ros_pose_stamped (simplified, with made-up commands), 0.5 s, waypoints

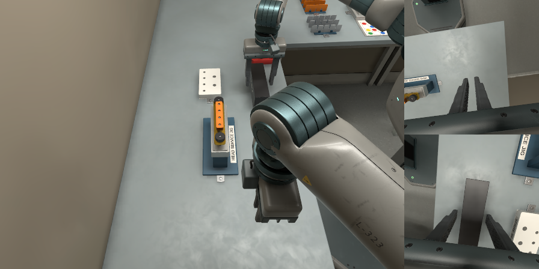R 483 -275 58, 0 0 -100, 100 0 0, 74. L 564 285 240, 0 0 -100, 0 100 0, 16. Base. Camera 647 477 729, 5 -61 -79, -100 -1 -5
right_pose: {position: {x: 0.4828, y: -0.2746, z: 0.0581}, orientation: {x: -0.707, y: -0.707, z: 0.001, w: 0.002}}
right_gripper: {position: 0.0741}
left_pose: {position: {x: 0.5642, y: 0.2848, z: 0.2401}, orientation: {x: 0.001, y: 1.000, z: -0.002, w: 0.001}}
left_gripper: {position: 0.0156}
base: {forward: 0.0000, left: 0.0000, turn_left: 0.000}

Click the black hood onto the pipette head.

right_pose: {position: {x: 0.4832, y: -0.2742, z: 0.0578}, orientation: {x: -0.708, y: -0.706, z: 0.001, w: 0.003}}
right_gripper: {position: 0.0395}
left_pose: {position: {x: 0.5640, y: 0.2849, z: 0.2402}, orientation: {x: 0.001, y: 1.000, z: -0.003, w: 0.001}}
base: {forward: -0.0001, left: -0.0001, turn_left: 0.000}
